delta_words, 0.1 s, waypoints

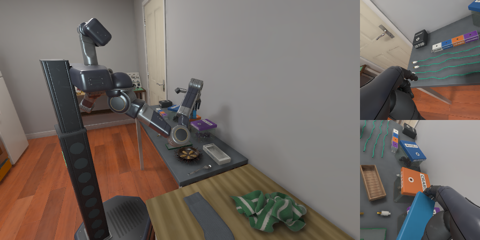R 78 361 999, -1 100 1, 8 -1 100, 96, tips 16 -24 117, 21 116 118, 4 116 120, -12 117 116, -29 107 101. L -494 345 1417, 0 100 0, -57 0 -82, 72, tips 15 12 123, 15 -105 124, 6 -44 75, -10 -40 66, -22 -39 60. Base. Camera 559, 0 37 93, 100 -1 0

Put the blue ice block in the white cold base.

R right 19 down 8 near 22 ccw 4t498502500i500490504m500495501r500499500 L away 1 tipaway 0 close 1t500500500i500500501m500500500r499500500l500500500 B500500500
